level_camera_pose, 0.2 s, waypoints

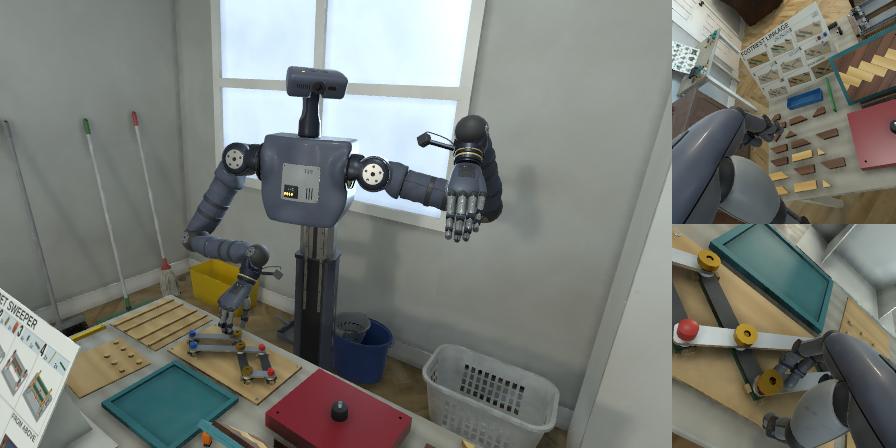R -256 669 1028, 0 100 -1, -54 0 -84, 35, tips 15 24 124, 25 77 126, 7 72 125, -10 40 66, -21 39 59. L 265 248 810, 0 100 0, 27 0 96, 96, tips 15 12 123, 21 -106 124, 4 -106 125, -13 -107 122, -28 -104 102. Base. Camera 718, 2 30 95, 100 -6 0
R436667507500600499446500416035t500500500i500500500m500500500r500500500l500500500 L566562452500600500527500596096t500500500i500500500m500500500r500500500l500500500 B500500500

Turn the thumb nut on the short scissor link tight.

R431668504500600500446500416030i498491499m499497500 L566562453500600500527500596096
